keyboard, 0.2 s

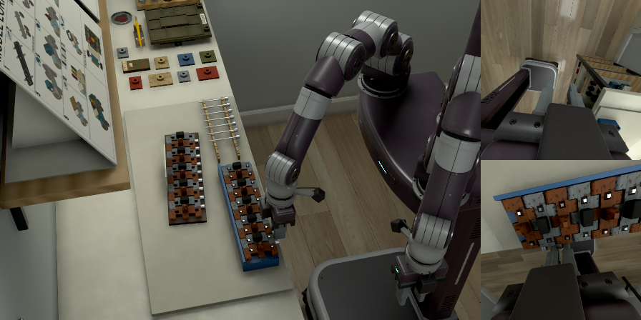R 89 1280 988, 0 100 0, -22 0 98, 11. L 349 1187 749, 0 100 1, -98 0 -20, 30. Base. Camera 1331, 0 72 69, 100 0 0

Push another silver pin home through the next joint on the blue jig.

R> z15 L> d1
